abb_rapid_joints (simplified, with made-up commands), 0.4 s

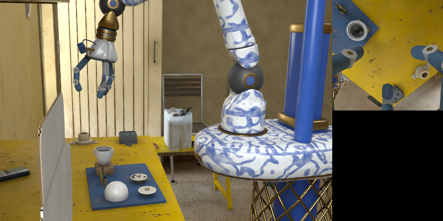R joints 11 12 7 103 0 52 72, 529 -36 236, 22 1 -98, 23 -97 4, 74, tips 0 -46 147, 39 22 147, -39 22 147. Torso joints 554. Base. Camera 640 1083 433, -28 -93 -23, -96 28 1
MoveAbsJ [11.3,12.1,7.0,103.1,0.1,52.2,71.9], v10, fine, tool0;
g_MoveTo 74.3;
Set_thumb [0.0,-45.6,146.8];
Set_index [39.1,22.2,146.8];
Set_middle [-38.9,22.2,146.8];
Set_torso [553.8];
Set_base [0.0,0.0,0.0];

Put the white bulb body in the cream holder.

MoveAbsJ [-2.6,22.3,0.5,100.5,0.2,55.2,59.3], v300, fine, tool0;
g_MoveTo 74.9;
Set_thumb [0.0,-45.5,146.8];
Set_index [39.4,22.4,146.9];
Set_middle [-39.2,22.4,146.9];
